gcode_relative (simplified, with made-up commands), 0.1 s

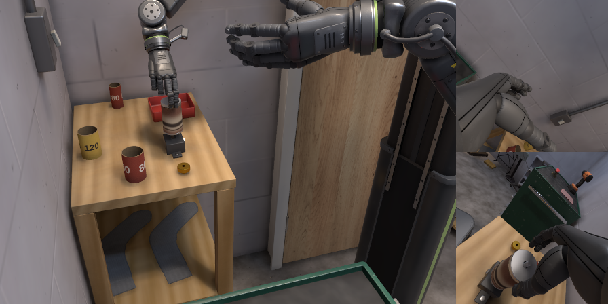R 415 -395 1011, 0 1 -100, 26 97 1, 63, tips 12 2 105, 20 77 106, 6 77 105, -8 34 56, -18 33 50. L 478 56 1325, 17 -98 2, -95 -16 28, 81, tips 13 10 103, 18 -89 104, 3 -89 105, -11 -90 102, -24 -88 86. Base. Camera 811 509 1474, -45 -71 -54, -85 53 0

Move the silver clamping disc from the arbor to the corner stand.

T1 G91 G1 X0.3 Y0.1 Z-0.6 A0.0 B0.0 C0.0 S62.9
